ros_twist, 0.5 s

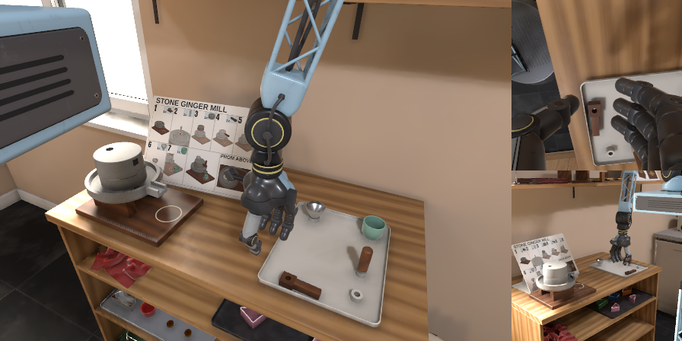R 458 -208 118, 3 -1 -100, 94 -34 3, 47, tips 0 -36 176, 30 33 178, 0 34 178, -30 33 178. Camera -44 -301 596, 83 20 -51, 24 -97 2

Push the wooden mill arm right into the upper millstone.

twist: {linear: {x: -0.033, y: -0.110, z: -0.036}, angular: {x: -0.02, y: -0.01, z: 0.31}}
gripper: {position: 0.047}
thumb: {thumb_x: 0.000, thumb_y: 0.000, thumb_z: 0.000}
index: {index_x: 0.000, index_y: 0.000, index_z: 0.000}
middle: {middle_x: 0.000, middle_y: 0.000, middle_z: 0.000}
ring: {ring_x: 0.000, ring_y: 0.000, ring_z: 0.000}
